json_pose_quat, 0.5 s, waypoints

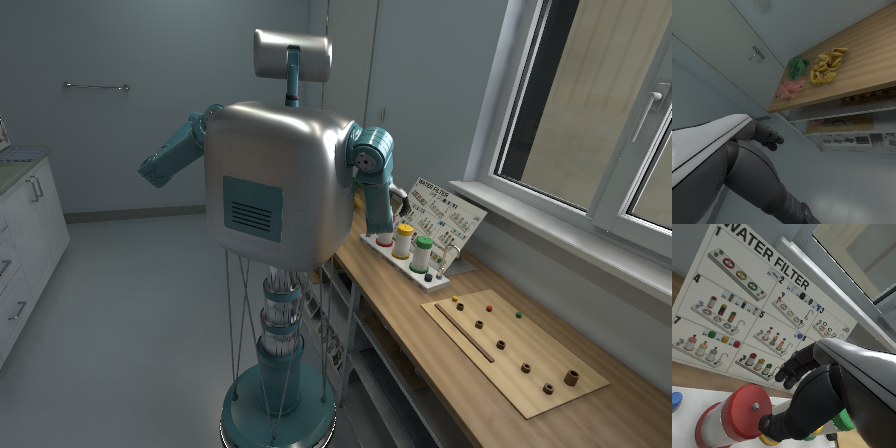R 480 -247 185, 1 0 -100, 36 -93 0, 45, tips 15 15 124, 24 74 126, 6 75 125. L 329 482 281, 0 0 -100, -100 0 0, 96, tips 15 12 123, 21 -106 124, 4 -106 125. Base. Camera -847 -486 741, 85 31 -43, 38 -92 8
{"right": {"position": [0.480, -0.247, 0.185], "rotation": [0.001, 0.983, 0.184, 0.003], "gripper": 0.045, "thumb": [0.015, 0.015, 0.124], "index": [0.024, 0.074, 0.126], "middle": [0.006, 0.075, 0.125]}, "left": {"position": [0.329, 0.482, 0.281], "rotation": [0.000, 0.707, -0.707, 0.000], "gripper": 0.096, "thumb": [0.015, 0.012, 0.123], "index": [0.021, -0.106, 0.124], "middle": [0.004, -0.106, 0.125]}, "base": [0.000, 0.000, 0.000]}

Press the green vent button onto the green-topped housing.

{"right": {"position": [0.423, -0.381, 0.204], "rotation": [-0.001, 0.985, 0.175, 0.000], "gripper": 0.032, "thumb": [0.015, 0.022, 0.124], "index": [0.024, 0.069, 0.126], "middle": [0.006, 0.069, 0.125]}}
